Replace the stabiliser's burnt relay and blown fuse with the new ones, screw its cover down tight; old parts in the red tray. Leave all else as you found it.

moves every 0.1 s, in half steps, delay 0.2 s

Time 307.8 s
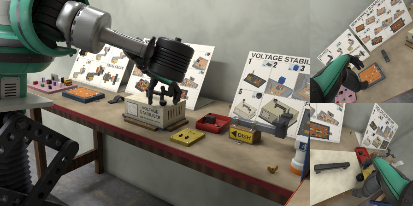C519 R510592526499600501599501515078t515500624i524593625m507593625r490540563l478539556e510537441 L415559602500600500437500423043t515482624i524424626m506424625r490460566l478461560e314516581

R499498498
R499482498
R500462500l501500501
R502442499
R501430494500496500500
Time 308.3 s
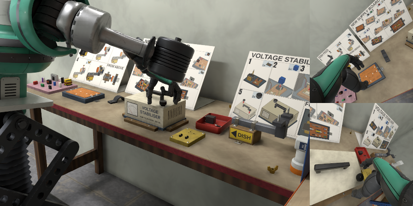C519 R509591526499600501599501515080t515499624i524594625m507594625r490540566l478539559e511537441 L415559602500600500437500423043t515482624i524424626m506424625r490460566l478461560e314516581

R514420475499482498500
R530420449499464498500
R544428424499446498500
R548440412497438500500
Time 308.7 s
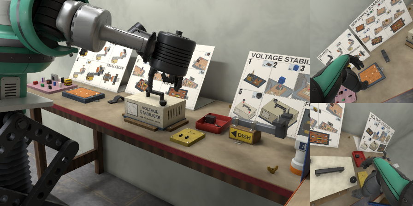C519 R510577525500600501598500520080t515499624i524594625m507594625r490540566l479539559e511532437 L415559602500600500437500423043t515482624i524424626m506424625r490460566l478461560e314516581

R548448409497436500500
R546454416497438500500
R537462434500452500500e426440417
R527472456502466499500
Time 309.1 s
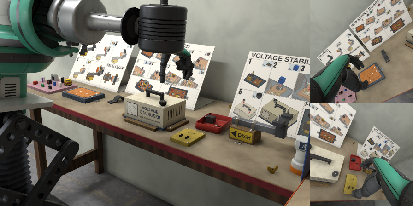C519 R520564508500600499583500556080t515499624i524594625m506594625r490540566l479539559e502513409 L415559602500600500437500423043t515482624i524424626m506424625r490460566l478461560e314516580

R515486477
R506496491500494500500
R502500499
hold
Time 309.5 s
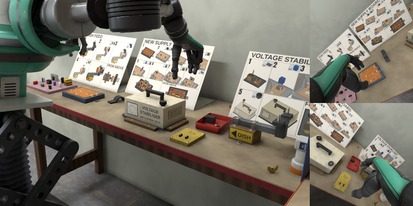C519 R525558498501600500565499576080t515499624i524594625m506594625r490540566l479539559e491504397 L415559602500600500437500423043t515482624i524424626m506424625r490460566l478461560e314516581

hold
hold
hold
hold
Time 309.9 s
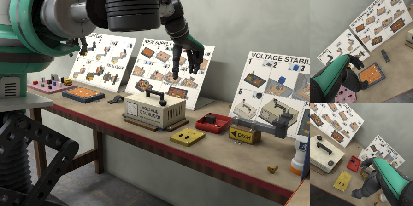C519 R526558498501600500565500576080t515499624i524594625m506594625r490540566l479539559e491504397 L415559602500600500437500423043t515482624i524424626m506424625r490460566l478461560e314516581

hold
hold
hold
hold
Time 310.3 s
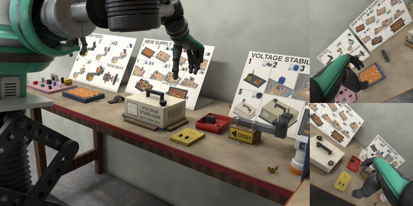C519 R526558498501600500565500576080t515499624i524594625m506594625r490540566l479539559e491504397 L415559602500600500437500423043t515482624i524424626m506424625r490460566l478461560e314516581

hold
hold
hold
hold
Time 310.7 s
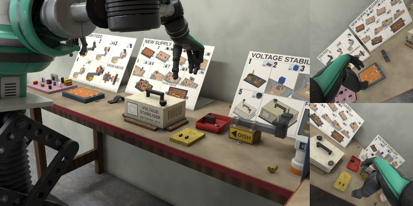C519 R526558498501600500565500576080t515499624i524594625m506594625r490540566l479539559e491504397 L415559602500600500437500423043t515482624i524424626m506424625r490460566l478461560e314516581

done
